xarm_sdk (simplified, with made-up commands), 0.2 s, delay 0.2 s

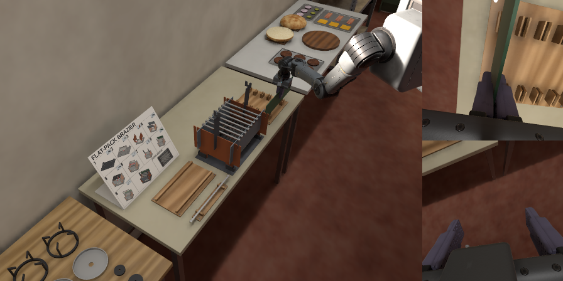R 360 -129 289, 37 13 -92, 34 -94 0, 94. L 565 168 123, 4 3 -100, 86 50 5, 7. Base. Camera -776 1264 1389, 65 -32 -69, -44 -90 0
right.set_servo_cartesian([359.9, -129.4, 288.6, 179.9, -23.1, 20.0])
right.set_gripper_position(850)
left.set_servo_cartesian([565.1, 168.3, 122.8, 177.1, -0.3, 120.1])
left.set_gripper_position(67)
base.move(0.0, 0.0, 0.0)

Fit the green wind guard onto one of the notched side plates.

right.set_servo_cartesian([360.9, -129.4, 288.5, 179.8, -23.1, 20.0])
left.set_servo_cartesian([578.8, 184.3, 224.5, 177.3, -0.1, 120.1])
left.set_gripper_position(4)
base.move(0.1, -0.1, 0.0)
